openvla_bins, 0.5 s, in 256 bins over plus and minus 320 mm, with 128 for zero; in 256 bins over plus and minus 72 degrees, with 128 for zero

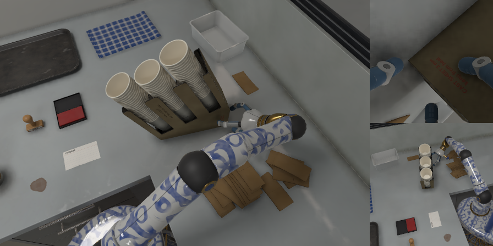R 166 -10 909, -56 -8 82, -50 -76 -42, 73, tips 0 -45 147, 39 22 147, -38 22 147. Base. Camera 831, -3 -52 -86

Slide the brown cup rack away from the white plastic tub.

123 126 128 128 128 128 133 128 128 128 128 128 128 128 128 128 128 128 128
